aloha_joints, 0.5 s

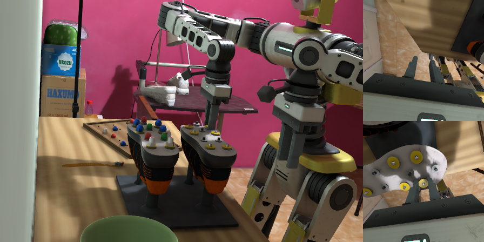R joints 98 25 -102 127 -90 79 -71, 291 -49 984, 1 0 -100, -13 -99 0, 22. L joints 46 83 -34 123 -88 102 30, 330 359 1047, 0 0 -100, -14 -99 0, 30. Torso joints 461. Base. Camera 892 1043 1350, -41 -87 -28, -91 39 12
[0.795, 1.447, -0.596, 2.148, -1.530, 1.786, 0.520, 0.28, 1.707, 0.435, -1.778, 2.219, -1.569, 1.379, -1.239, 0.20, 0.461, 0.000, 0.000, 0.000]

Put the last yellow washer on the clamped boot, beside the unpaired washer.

[0.795, 1.447, -0.595, 2.148, -1.530, 1.786, 0.520, 0.28, 1.707, 0.435, -1.779, 2.222, -1.569, 1.379, -1.236, 0.29, 0.461, 0.000, 0.000, 0.000]
